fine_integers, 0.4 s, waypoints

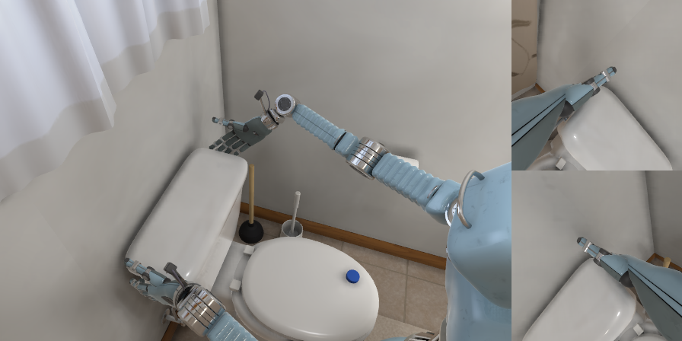R 791 -382 759, 22 96 -19, 68 -29 -67, 81, tips 103 106 57, 29 202 91, 5 205 107, -17 197 99, -36 169 89. L 783 13 756, 20 -96 -19, -71 -27 65, 81, tips 103 -106 57, 29 -202 91, 5 -205 107, -17 -197 99, -36 -169 89. Camera 447 373 1577, 20 -64 -74, -95 -32 1
79064,-38158,75871,-17483,-5348,-7509,8055,10350,10629,5740,2863,20193,9101,536,20475,10745,-1723,19691,9935,-3628,16879,8878,78260,1289,75626,17310,-5754,7563,8052,10349,-10630,5740,2865,-20191,9103,532,-20475,10747,-1694,-19666,9946,-3598,-16887,8867

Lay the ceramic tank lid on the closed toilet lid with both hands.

77328,-34591,77765,-15801,-5796,-6797,7219,10295,10559,5756,2859,20163,9128,520,20118,11079,-1729,19647,10036,-3591,16865,8908,76363,-2060,77434,15634,-6304,6860,7182,10294,-10561,5756,2859,-20163,9128,525,-20076,11132,-1689,-19677,9933,-3644,-16967,8788
